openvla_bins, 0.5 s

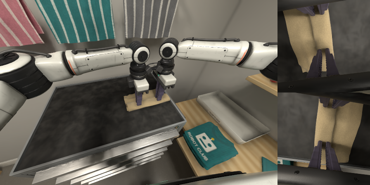R 109 26 516, 0 71 70, -28 -68 68, 11. L -1 50 493, 0 71 70, 28 67 -68, 11. Base. Head -8 45. Camera 1374, 0 -71 -71

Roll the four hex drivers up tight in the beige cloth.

121 114 143 128 128 128 23 122 113 143 128 128 128 22 128 128 128 128 128
